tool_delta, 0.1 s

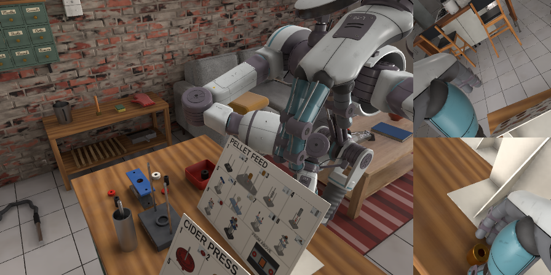R 293 758 731, 1 100 -1, -58 0 -81, 48, tips 22 24 153, 34 92 155, 9 92 155. L 151 217 368, 0 100 0, 76 0 65, 119, tips 21 14 152, 30 -130 154, 6 -130 154. Base. Camera 793, -2 51 86, 100 3 0

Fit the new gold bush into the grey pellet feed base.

R500499503500500490501t500500500i500500500m500499500 L501499500500500500500 B500500500
